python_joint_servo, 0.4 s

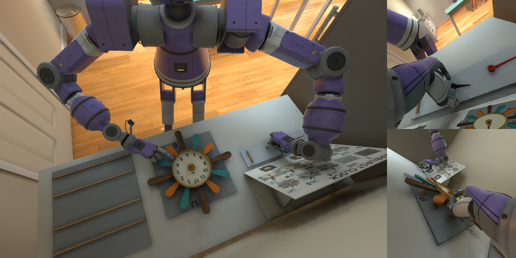R joints 40 62 -64 113 141 -12 -102, 355 -85 18, 22 48 -85, 35 77 52, 0, tips 33 78 95, 29 110 122, 5 40 64, -10 37 58. L joints 83 75 -94 83 107 -88 -149, 293 436 12, 0 0 -100, 88 47 0, 16, tips 17 -25 106, 17 -69 108, 6 -43 74, -10 -40 66. Torso joints 458. Base. Camera 625 34 785, -48 3 -88, 0 100 3
right.servo_j([0.706, 1.081, -1.112, 1.969, 2.469, -0.209, -1.774])
right.gripper.move(0.000)
right.move_thumb(0.033, 0.078, 0.095)
right.move_index(0.029, 0.110, 0.122)
right.move_middle(0.005, 0.040, 0.064)
right.move_ring(-0.010, 0.037, 0.058)
left.servo_j([1.450, 1.301, -1.635, 1.444, 1.875, -1.536, -2.600])
left.gripper.move(0.016)
left.move_thumb(0.017, -0.025, 0.106)
left.move_index(0.017, -0.069, 0.108)
left.move_middle(0.006, -0.043, 0.074)
left.move_ring(-0.010, -0.040, 0.066)
torso.move(0.458)
base.move(0.000, 0.000, 0.000)

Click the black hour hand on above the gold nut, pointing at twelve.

right.servo_j([0.788, 1.080, -1.210, 1.971, 2.430, -0.160, -1.716])
right.move_index(0.029, 0.114, 0.120)
left.servo_j([1.426, 1.281, -1.638, 1.416, 1.877, -1.510, -2.613])
left.gripper.move(0.009)
left.move_thumb(0.017, -0.028, 0.105)
left.move_index(0.018, -0.064, 0.106)
left.move_ring(-0.010, -0.040, 0.065)
